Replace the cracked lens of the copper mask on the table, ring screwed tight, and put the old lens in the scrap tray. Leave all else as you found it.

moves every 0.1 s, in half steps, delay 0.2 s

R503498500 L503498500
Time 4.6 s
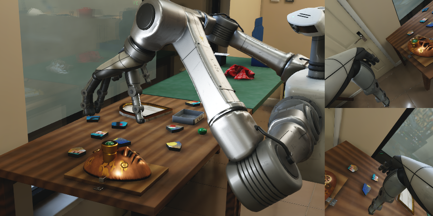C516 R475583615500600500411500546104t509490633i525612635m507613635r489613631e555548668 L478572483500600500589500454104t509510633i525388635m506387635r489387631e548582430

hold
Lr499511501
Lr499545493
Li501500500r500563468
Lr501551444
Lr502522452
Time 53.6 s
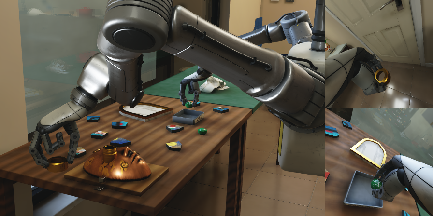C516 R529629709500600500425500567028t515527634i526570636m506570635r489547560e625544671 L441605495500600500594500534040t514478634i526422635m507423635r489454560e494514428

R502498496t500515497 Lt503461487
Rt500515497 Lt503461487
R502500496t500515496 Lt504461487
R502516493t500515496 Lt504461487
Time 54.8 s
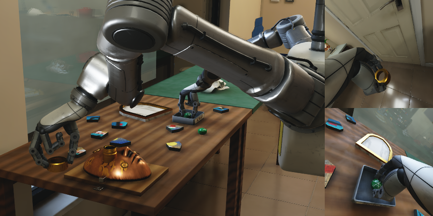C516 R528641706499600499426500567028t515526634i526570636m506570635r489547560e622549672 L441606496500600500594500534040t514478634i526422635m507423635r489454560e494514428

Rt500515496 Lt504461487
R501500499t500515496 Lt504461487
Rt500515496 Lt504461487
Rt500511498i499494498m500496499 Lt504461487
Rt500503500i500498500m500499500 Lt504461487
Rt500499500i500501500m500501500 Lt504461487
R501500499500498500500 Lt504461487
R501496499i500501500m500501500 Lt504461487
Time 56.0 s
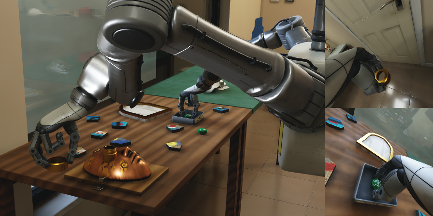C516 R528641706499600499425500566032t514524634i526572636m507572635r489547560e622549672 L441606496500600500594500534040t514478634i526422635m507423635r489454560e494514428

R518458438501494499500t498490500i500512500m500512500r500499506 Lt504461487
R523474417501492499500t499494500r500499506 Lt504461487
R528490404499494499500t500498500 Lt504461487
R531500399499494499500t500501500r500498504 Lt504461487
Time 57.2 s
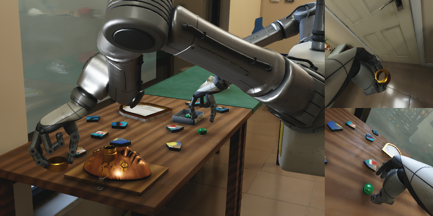C516 R540631666500600500419500558058t513514634i526588636m507588635r489543571e635536667 L441606495500600500594500534040t514478634i526422635m507423635r489454560e494514428

Lt504461487
Lt504461487
R501500499 Lt504461487
Lt504461487
Lt504461487
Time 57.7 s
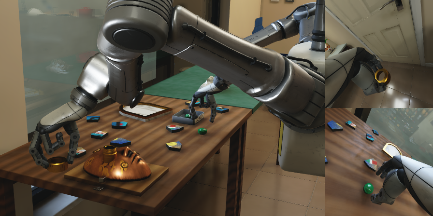C516 R540631666500600500418500558058t513514634i526588636m507588635r489543571e635536667 L441606495500600500594500534040t514478634i526422635m507423635r489454560e494514428

R503498497 Lt504461487
Lt504461487
Lt504461487
R502506496t501504500i500496500m500496500 Lt504461487
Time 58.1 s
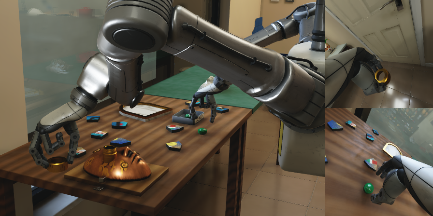C516 R540632666500600500418500558058t513514634i526588636m507588635r489543571e635536667 L441606495500600500594500534040t514478634i526422635m507423635r489454560e494514428

R502520493t501505500i500495500m500495500 Lt504461487
R502532493t501505500i500495499m500495500 Lt504461487
R500536492t501504500i500494499m500495500 Lt504461487
R502530493t501504500i500495500m500495500 Lt504461487
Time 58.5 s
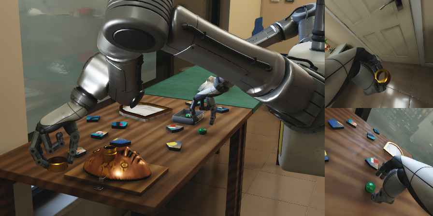C516 R541635666500600500419500558050t513518634i526584636m507583635r489543571e634537668 L441605495500600500594500534040t514478634i526422635m507423635r489454560e494514428

R502524496t501504500i500496500m500495500 Lt504461487
R500516497t501504500i500496500m500495500 Lt504461487
R501510499t501504500i500495500m500496500 Lt505461487
R501504499t501504500m500495500 Lt505461487
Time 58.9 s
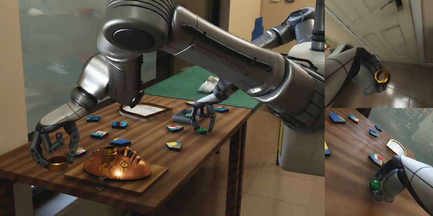C516 R540642665500600500418500558039t514522634i526578635m507577635r489543571e631541669 L441606495500600500594500534040t514478634i526422635m507423635r489454560e494514428

Rt501504500i500496500m500496500 Lt505461487i497520495
Rt501504500i500495500m500495500 Lt505461487
Rt500499500m500501500 Lt505461487
Rt500504499i499499499m500499499 Lt505461487
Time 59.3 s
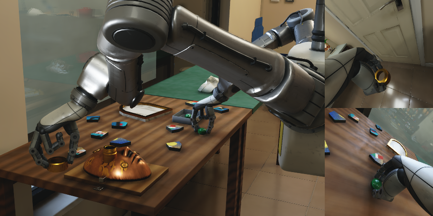C516 R540643665500600500419500558030t515526634i526573635m507572635r489543571e630542670 L441605495500600500594500534040t514478634i526422635m507423635r489454560e494514428

R503492497t501511498i499498499m500496498r500500498 Lt505461486
R502480496t501514497i499496499m500494498r500500497 Lt505461486
R493464487t501510498i499496499m500496499r500500497 Lt505461487
R482452473500496500500t500509498i499494499m500495499r500500497 Lt505461486
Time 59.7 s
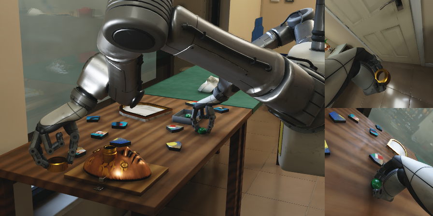C516 R541642665500600500418500558029t515527634i526573635m507572635r489544570e630542670 L441606495500600500594500534040t514478634i526422635m507423635r489454560e494514428

R467452454500492500500t500509498r500500497 Lt505461486
R455456435500490500500t500510498m500494498r500500497e459508509 Lt505461486
R445464425500490500500t500510498r500501497 Lt505461487
R440468417500488500500t501512497i499494498m500494498r500501497 Lt505461487
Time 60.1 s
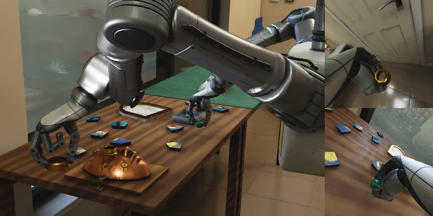C516 R535633658500600500416500555028t515528634i526573636m507572635r489544566e630540669 L441605495500600500594500534040t514478634i526422635m507422635r489454560e494514428

R441472415500488500500t501514497i499493498m500493498r500501497 Lt505461487
R441472415500488500500t501514497 Lt505461487
R440472417499488501500t501514497r500501498 Lt505461487
R440472417499486501500t501514497 Lt505461487
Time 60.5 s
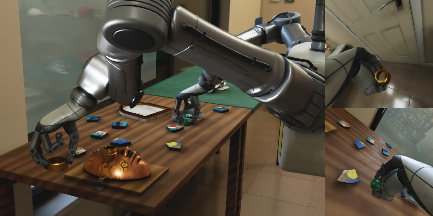C516 R522626640500600500412500548028t515528634i526572635m507571635r489545562e616545672 L441606495500600500594500534040t514478634i526422635m507422635r489454560e494514428

R441470415500486500500t500514497r500502499 Lt505461487
R441472415500488500500t500514497 Lt505461487
R440472417501488501500t500514496e396512481 Lt505461487
R440472417501488501500t500514496 Lt505461487
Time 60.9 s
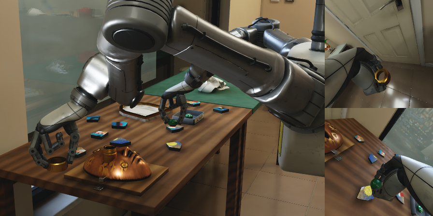C516 R509620622501600500408501539028t515528634i526572635m507571635r489547560e597551672 L441606495500600500594500534040t514478634i526422635m507422635r489454560e494514428

R441472415499488501500t500514496 Lt505461487
R441472415499488501500t500513497 Lt505461487
R441472418500488500500t500513497 Lt505461487
R440472417500486500500t500513497 Lt505461487
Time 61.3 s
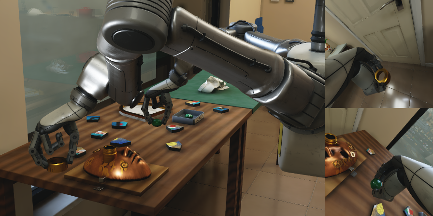C516 R496615604500600500405500530028t515528634i526572635m507571635r489547560e574553667 L441606495500600500594500534040t514478634i526422635m507422635r489454560e494515428

R441472418500486503500t500513497 Lt505461487
R443472417500488503500t500513497 Lt505461487
R443476417499490501500t500513497 Lt505461487
R441480418499492501500t500513497 Lt505461487
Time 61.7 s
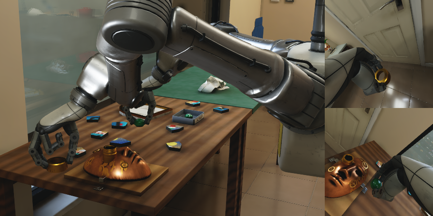C516 R482609585500600500402500521028t515528634i526572635m507571635r489547560e555553657 L441606495500600500594500534040t514478634i526422635m507422635r489454560e494515428

R442488419499494501500t500513497 Lt505461487
R448500425500496503500t500513497 Lt505461487
R458512441t500513497 Lt505461487
R471522458t500513497 Lt505461487
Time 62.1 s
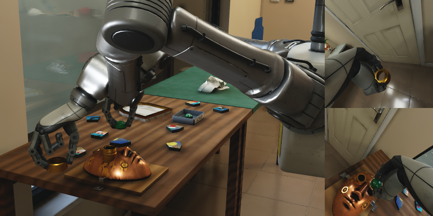C516 R469606567501600500401501515028t515528634i526572635m507571635r489547560e538552642 L441606495500600500594500534040t514478634i526422635m507422635r489454560e494515428

R486526480t500513497 Lt505461487
R497522494499500501500t500513497 Lt505461487
R501512501t500513497 Lt505461487
Rt500513497 Lt505461487
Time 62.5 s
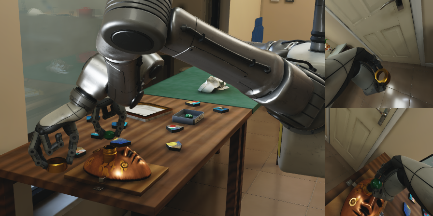C516 R463611559500600500401500515028t515528634i526572635m507571635r489547560e530555633 L441606495500600500594500534040t514478634i526422635m507422635r489454560e494515428

Rt500513497m499493497 L503498500t505461487
Rt500513497 Lt505461487
Rt500513497 Lt505461487
Rt500513497 Lt505461487
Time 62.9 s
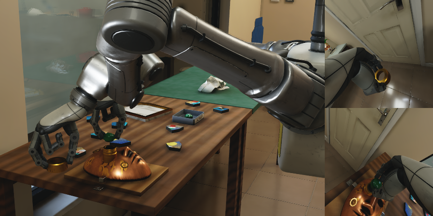C516 R463612559500600500401500515028t515528634i526572635m506571635r489547560e530556633 L441606495500600500594500534040t514478634i526422635m507422635r489454560e494515428

Rt500513497 Lt505461487
R504498504t500513497 Lt505461487
Rt499513497 Lt505461487
Rt499513497 Lt505461487
R504498502t499513497 Lt505461487
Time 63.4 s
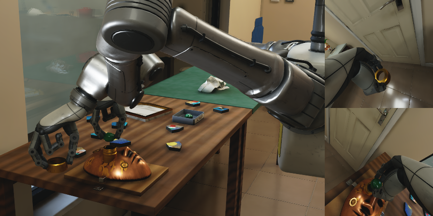C516 R463612560500600500401500515028t515528634i526572635m506571635r489547560e531556633 L441606495500600500594500534040t514478634i526422635m507422635r489454560e494515428

Rt499513497 Lt505461487
Rt499513497 Lt505461487
R503510500t499513497 Lt505461487
R503522500t499513497 Lt505461487
R504522502t499513497 Lt505461487
R503516503t499513497 Lt505461487
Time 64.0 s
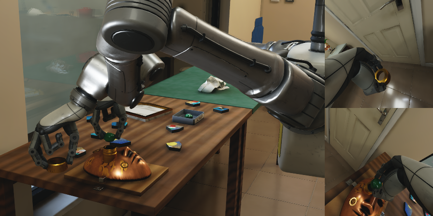C516 R464613560500600500401500515028t515527634i526572635m506571635r489547560e531557633 L441606495500600500594500534040t514478634i526422635m507422635r489454560e494515428

R503512500t499513497 Lt505461487
R503510500t499513497 Lt506461487
R503508500t498513497 Lt506461487
R503506500t498513497 Lt506461487
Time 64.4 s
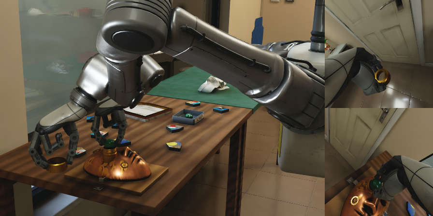C516 R464617560500600500401500515028t515527634i526572635m506571635r489547560e531559633 L441606495500600500594500534040t514478634i526422635m507422635r489454560e494515428

Rt498513497 Lt506461487
Rt498513497 Lt506461487
Rt498513497 Lt506461487
Rt498513497 Lt506461487
Rt498511498i500495499m500495499 Lt506461487
Rt499504499i500498499m500498499 Lt506461487
R503498503499498501500t500499500i500501500m500501500 Lt506461487
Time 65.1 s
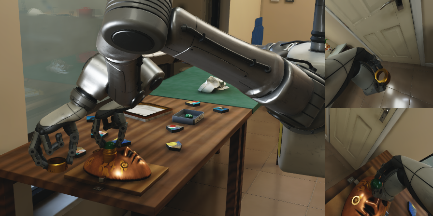C516 R464619560500600500401500515028t515527634i526572635m506571635r489547560e530560633 L441606495500600500594500534040t514478634i526422635m507422635r489454560e494515428

Lt506461487
R503498503500498500500i500501500m500501500 Lt506461487
R503488500t500499500i500501500m500501500 Lt506461487i496521494
R504474502t500497500i500503500m500503500 L503498503t506461487
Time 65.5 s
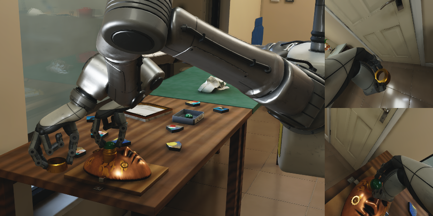C516 R464619560499600499401499514031t514526634i526573635m506572635r489547560e531560634 L441606495500600500594500534040t514478634i526422635m507422635r489454560e494515428

R511458514500502500500t499494500i500506500m500507500r500499503 L509496521t506461487
R518448530t499492500i500509500m500510500r500499505 L519496546t506461487e482490545
R530454554500504500500t498490500i500510500m501512500r500499506 L531496573t506461487e476486570
R541466574500508500500t499494500r500499506 L538496591t506461487e474488586
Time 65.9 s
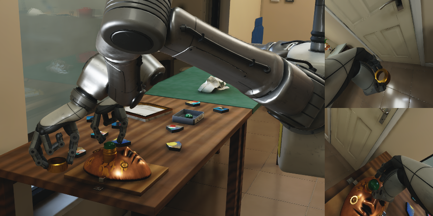C516 R464614561500600500401500514037t514523634i526577635m506576635r489547561e532557635 L441606497500600500594500534040t514478634i525421635m507422635r489454560e493514429

R547478587500510500500r500499505 L539496598t506461487i498520494e475492593
R552484592500510500500r500498504 L539496598t506461487e479494597
R553490593499510499500 L539496598t506461487e485496597
R553492593500510497500 L537496597t506461487e489498599
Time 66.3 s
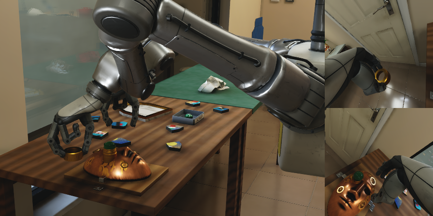C516 R472606576499600500402499519057t513514634i526587635m507588635r489545569e542552646 L448605515500600500594500534040t514478634i525422635m507422635r489454560e489511446

R552490595501510499500 L537496597t506461487e494500597
R552488595501510499500 L537496597t506461487e499502598
R553490593501510499500 L538498591t506461487e504506593
R553490593500512500500 L535502586t506461487e505510586
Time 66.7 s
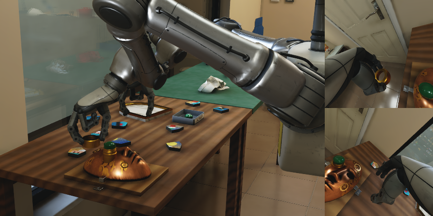C516 R483604596499600500404499526057t513514634i526587635m507588635r489543571e560549660 L455605536500600500594500534040t514478634i526422635m507422635r489454560e486510467

R552490592500512500500 L528510567t506461487
R550490593501510499500 L520518547t506461487
R550490590500510497500 L511520523t506461487
R549490589501510499500 L504516510t506461487
